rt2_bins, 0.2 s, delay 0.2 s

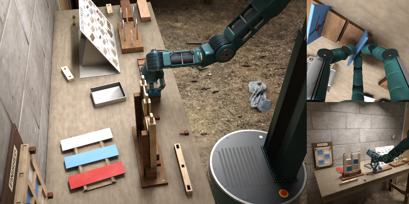R 574 -4 868, 1 -10 -100, -8 99 -10, 13, tips 0 -14 153, 13 8 153, -13 8 152. Base. Camera 662 1165 1926, -6 -72 -70, -100 9 -2

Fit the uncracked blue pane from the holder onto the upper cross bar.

0 128 128 128 128 128 128 255 128 125 127 126 127 128 130 126 128 128 128 128
